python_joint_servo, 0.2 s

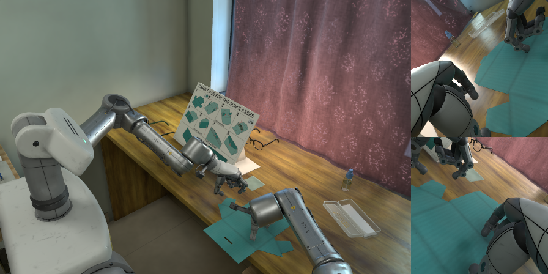R joints 69 51 -66 103 -118 56 -132, 609 -46 763, -4 13 -99, 90 44 2, 30, tips 14 19 122, 17 83 123, 7 47 80, -11 43 72. L joints 74 63 -89 121 37 -44 67, 642 124 778, 10 -7 -99, -84 53 -12, 32, tips 14 -17 124, 17 -83 125, 7 -47 80, -11 -43 71. Torso joints 538. Base. Camera 12 -552 1565, 51 69 -51, 81 -59 2
right.servo_j([1.210, 0.886, -1.156, 1.793, -2.066, 0.975, -2.308])
right.gripper.move(0.030)
right.move_thumb(0.014, 0.019, 0.122)
right.move_index(0.017, 0.083, 0.123)
right.move_middle(0.007, 0.047, 0.080)
right.move_ring(-0.011, 0.043, 0.072)
left.servo_j([1.300, 1.099, -1.546, 2.106, 0.654, -0.760, 1.168])
left.gripper.move(0.032)
left.move_thumb(0.014, -0.017, 0.124)
left.move_index(0.017, -0.083, 0.125)
left.move_middle(0.007, -0.047, 0.080)
left.move_ring(-0.011, -0.043, 0.071)
torso.move(0.538)
base.move(0.000, 0.000, 0.000)

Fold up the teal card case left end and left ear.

right.servo_j([1.192, 0.877, -1.165, 1.783, -2.089, 0.959, -2.306])
right.move_thumb(0.015, 0.018, 0.122)
right.move_middle(0.006, 0.047, 0.080)
right.move_ring(-0.011, 0.043, 0.071)
left.servo_j([1.272, 1.089, -1.544, 2.094, 0.624, -0.754, 1.173])
left.move_index(0.017, -0.084, 0.125)
left.move_middle(0.007, -0.047, 0.081)
